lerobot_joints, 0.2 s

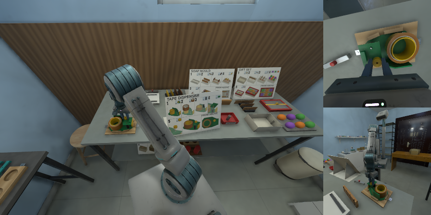R joints -23 40 -10 97 9 44 37, 581 145 89, 0 0 -100, 47 88 0, 25. Torso joints 519. Base. Head -25 46. Camera -3 116 732, 63 -29 -72, -42 -91 0
{"j1.pos": -22.7, "j2.pos": 39.9, "j3.pos": -9.8, "j4.pos": 96.5, "j5.pos": 9.1, "j6.pos": 44.4, "j7.pos": 36.6, "grip.pos": 23, "t1.pos": 519.4, "forward.pos": 0.0, "left.pos": 0.0, "turn_left.pos": 0.0, "pan.pos": -25.1, "tilt.pos": 45.9}

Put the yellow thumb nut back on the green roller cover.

{"j1.pos": -26.7, "j2.pos": 40.9, "j3.pos": -15.8, "j4.pos": 96.4, "j5.pos": 15.2, "j6.pos": 45.2, "j7.pos": 56.9, "grip.pos": 0, "t1.pos": 519.3, "forward.pos": 0.0, "left.pos": 0.0, "turn_left.pos": 0.0, "pan.pos": -25.2, "tilt.pos": 45.9}
